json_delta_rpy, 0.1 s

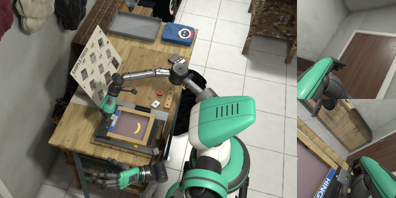R 600 -115 131, 18 1 -98, -1 100 1, 19, tips 17 23 107, 17 69 108, 6 45 63, -10 43 56, -22 42 51. L 451 326 457, 99 -12 -9, -15 -89 -44, 96, tips 15 12 123, 21 -106 124, 4 -106 125, -13 -107 122, -28 -104 102. Base. Camera 166 878 1640, 14 -61 -78, -96 -26 4

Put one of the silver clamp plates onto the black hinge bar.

{"right": {"position": {"x": 5.3, "y": 9.8, "z": -5.3}, "rotation": {"roll": 0.0, "pitch": 2.6, "yaw": 0.0}, "grip": 0.04}}
